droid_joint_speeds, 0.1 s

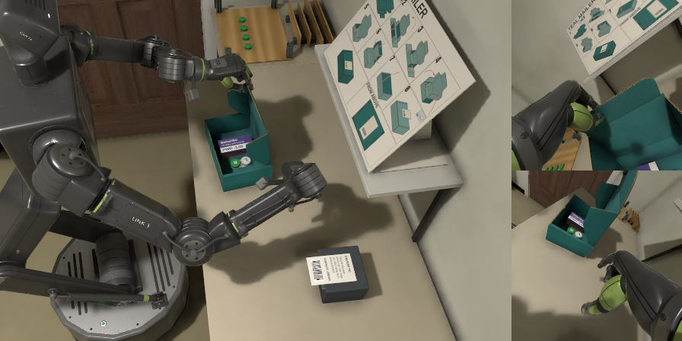R joints 52 29 -20 69 72 -99 -62, 554 -247 126, 0 0 -100, 20 98 0, 58, tips 15 -3 124, 15 96 125, 7 44 74, -10 40 66, -21 39 60. L joints 58 17 -58 121 -3 -98 59, 525 25 268, 57 -2 -82, -82 1 -57, 0, tips 15 -38 124, 17 -50 125, 6 -45 63, -10 -42 56, -22 -42 51. Torso joints 398. Base. Camera 227 -904 1184, 20 57 -80, 95 -30 2

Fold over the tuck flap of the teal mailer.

[0.03, -0.01, 0.00, -0.02, 0.00, -0.02, 0.00, 0.40, 0.000, 0.000, 0.000, 0.000, 0.000, 0.000, 0.000, 0.000, 0.000, 0.000, 0.000, 0.000, 0.000, 0.000, 0.000, -0.21, 0.29, -0.58, 0.19, -1.03, 0.37, 0.48, 1.00, 0.000, 0.000, 0.000, 0.000, 0.000, 0.000, 0.000, 0.000, 0.000, 0.000, 0.000, 0.000, 0.000, 0.000, 0.000, -0.013, 0.000, 0.000, 0.00]
